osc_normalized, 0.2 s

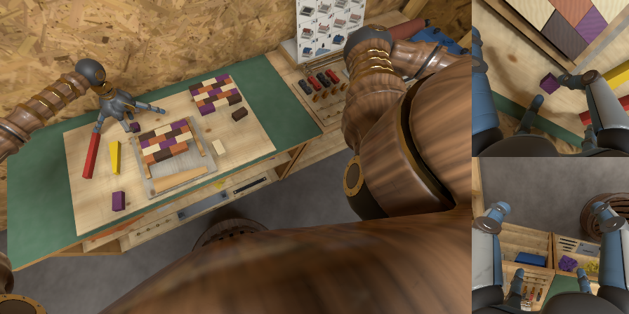R 71 -747 228, -1 0 -100, 46 89 0, 195, tips 0 -110 179, 109 0 179, 0 109 179, -109 0 179. L 750 216 67, -1 0 -100, -100 4 1, 48, tips 0 33 178, 146 0 157, 0 -34 179, -144 0 159. Base. Camera 94 -24 837, 39 -15 -91, -37 -93 0

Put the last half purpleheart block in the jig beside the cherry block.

[-0.002, -0.002, 0.001, 0.000, 0.000, 0.000, -1.00, 0.000, 0.000, 0.000, 0.000, 0.000, 0.000, 0.000, 0.000, 0.000, 0.000, 0.000, 0.000, -0.001, 0.001, -0.012, 0.000, 0.000, 0.000, 0.51, 0.000, 0.000, 0.000, 0.000, 0.000, 0.000, 0.000, 0.000, 0.000, 0.000, 0.000, 0.000, 0.000, 0.000, 0.000]
